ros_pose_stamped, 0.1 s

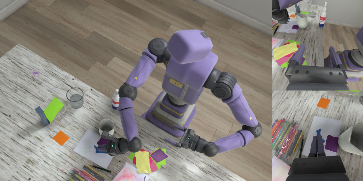R 514 -158 63, 33 -72 -61, -91 -41 0, 2. L 295 75 113, 3 -97 -26, -100 -3 0, 68. Camera 830 104 1214, -49 -22 -85, -53 84 9
right_pose: {position: {x: 0.5139, y: -0.1579, z: 0.0633}, orientation: {x: 0.754, y: -0.485, z: 0.372, w: 0.241}}
right_gripper: {position: 0.0018}
left_pose: {position: {x: 0.2947, y: 0.0750, z: 0.1127}, orientation: {x: 0.570, y: -0.552, z: 0.438, w: 0.423}}
left_gripper: {position: 0.0680}

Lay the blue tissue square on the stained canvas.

right_pose: {position: {x: 0.5060, y: -0.1495, z: 0.0476}, orientation: {x: 0.755, y: -0.487, z: 0.369, w: 0.239}}
right_gripper: {position: 0.0000}
left_pose: {position: {x: 0.2950, y: 0.0748, z: 0.1128}, orientation: {x: 0.570, y: -0.552, z: 0.438, w: 0.423}}
